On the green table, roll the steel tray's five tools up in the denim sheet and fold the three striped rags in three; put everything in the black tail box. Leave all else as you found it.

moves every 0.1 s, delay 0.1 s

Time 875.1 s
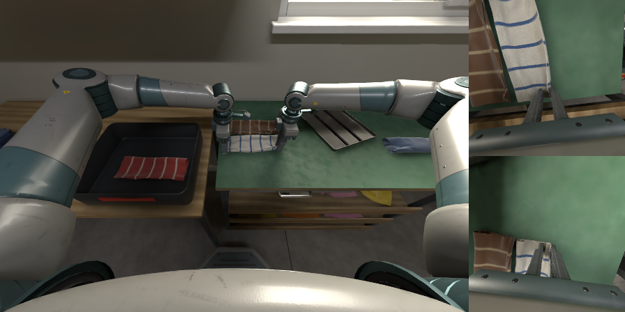C552 R549637370500600504500504400014e619549325 L487637367499600503500503400015e409552339 E500552

R500501502500500500493 L499501504501500500493
R500502502500500499493 L499501503501500500493
R500502501
hold
R500501501500500500500
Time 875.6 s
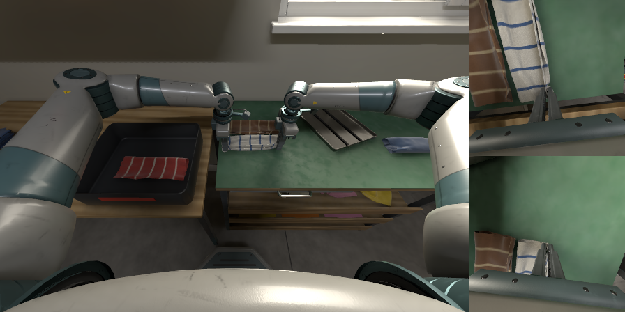C552 R549637370500600504500504400006e619549325 L487637368500600503500503400007e409552339 E500552

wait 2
R500502500
hold
L498501500
R500501500
hold
L499501500500500500495
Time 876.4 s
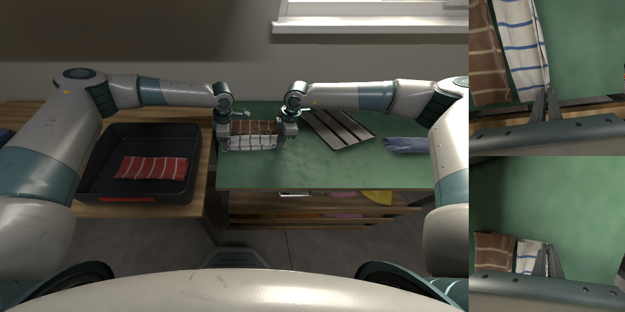C552 R548637370500600503501503400006e619549325 L487637368500600503500503400007e409552339 E500552

R500502500
hold
hold
R500501500 L499502500
hold
hold
R500502500
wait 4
R500501500
hold
R500502500 L499501499
hold
hold
R500501500
L498502500
hold
R500502500
L499501500
hold
hold
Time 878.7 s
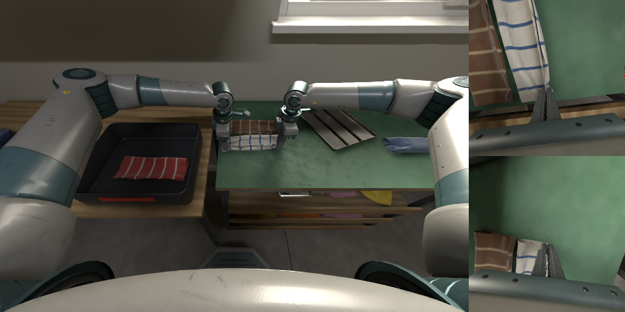C552 R548637370500600503501503400006e619549325 L487637368500600503500503400003e409552339 E500552

R500501500 L499502499
hold
hold
R500502500
L499501500
hold
hold
R500501500
L499502499
hold
R500502500
hold
L498501500
hold
R500501500
L499502499
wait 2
R500495500 L499496500
R500489501 L498490501
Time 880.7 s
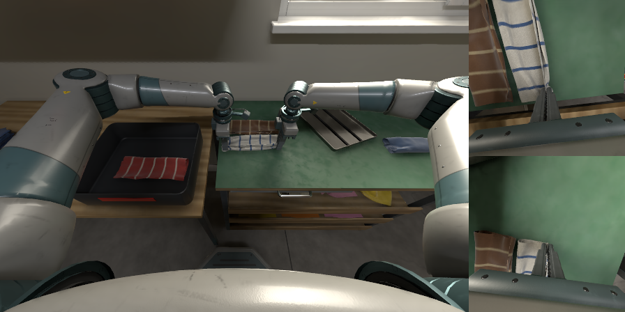C552 R548637370500600503501503400005e619549325 L487637368500600504500504400003e409552339 E500552

R500483501500500500495 L498484502
R500480500 L498480501
R500479500 L499479500
R501480500 L499481500
R500485500 L499486501
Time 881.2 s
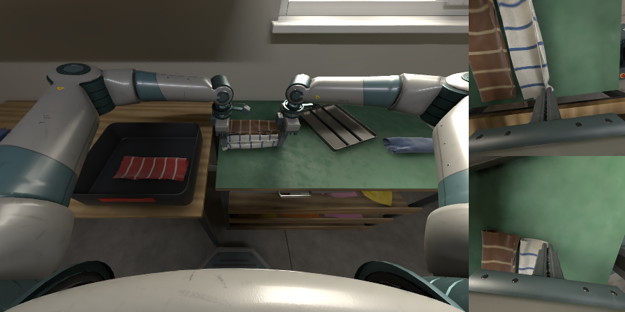C552 R549631370500600503501503400003e620546324 L487631369500600503500503400003e408549338 E500552

hold
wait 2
R500499499
hold
hold
R500494499501500499500 L499494499501499500500
